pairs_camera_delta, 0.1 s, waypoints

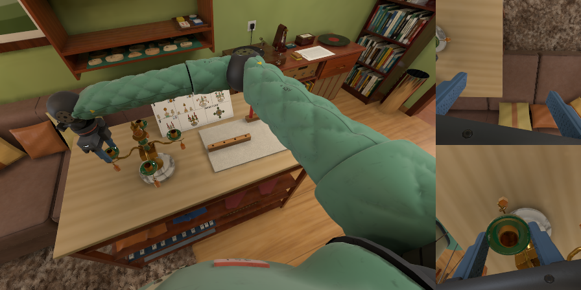R -394 26 644, 6 62 78, -14 -77 62, 55. L -711 -118 313, 3 63 77, -99 15 -8, 110. Base. Head -9 50. Camera 703, -3 -63 -78

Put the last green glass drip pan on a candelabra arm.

R: position x=+1 y=+7 z=+8 rotation rx=+0.0 ry=+0.4 rz=-0.4 grip=+17 | L: position x=-2 y=+1 z=-1 rotation rx=-0.3 ry=-0.3 rz=+0.0 | base forward=+0 left=+0 turn_left=+0.0 | head pan=+0.4 tilt=-0.1
